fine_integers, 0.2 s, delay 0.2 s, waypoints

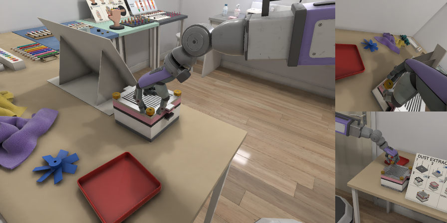R 667 124 880, -2 1 -100, 96 28 -1, 30, tips 15 25 122, 24 70 123, 6 70 123, -9 31 76, -18 32 67. Base. Camera 391 517 1216, 40 -71 -58, -85 -52 5
66724,12412,87994,-18678,-25037,48,3032,1509,2491,12194,2395,7018,12278,645,7026,12293,-868,3063,7639,-1777,3223,6697,0,0,0

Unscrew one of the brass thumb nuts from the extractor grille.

66753,12607,88086,-27061,-15934,76,3008,1495,2505,12198,2394,6989,12277,645,7046,12299,-879,3093,7706,-1769,3228,6999,-1,-1,1
